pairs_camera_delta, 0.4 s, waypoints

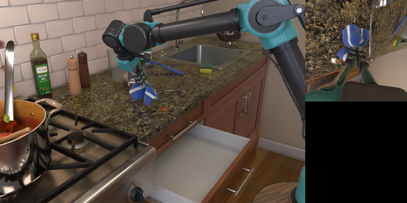R -40 -78 1213, 34 59 73, 51 -77 39, 3. Camera 1414, 0 -92 -39

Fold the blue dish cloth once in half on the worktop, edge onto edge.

position x=+1 y=-4 z=-1 rotation rx=+2.8 ry=+0.9 rz=-2.2 grip=-3
